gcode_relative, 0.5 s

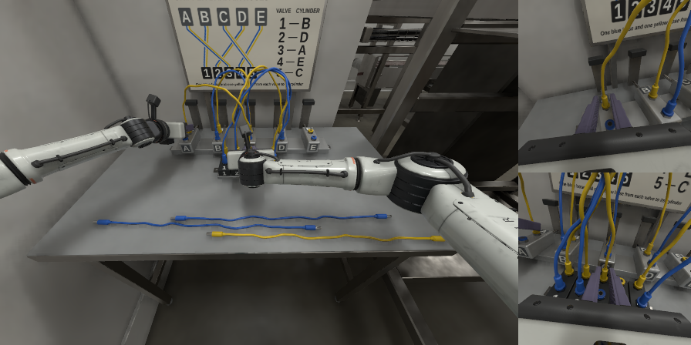R 669 34 75, 90 8 -42, 9 -100 0, 19. L 775 288 108, 90 -8 -42, -8 -100 1, 27. Base. Head 0 43. Camera 154 0 442, 73 0 -68, 0 -100 0

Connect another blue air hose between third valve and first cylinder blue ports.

T1 G91 G1 X0.0 Y0.0 Z0.0 A0.0 B0.0 C0.0 S20.5
T2 G91 G1 X0.4 Y0.2 Z0.9 A0.0 B0.0 C0.0 S20.5
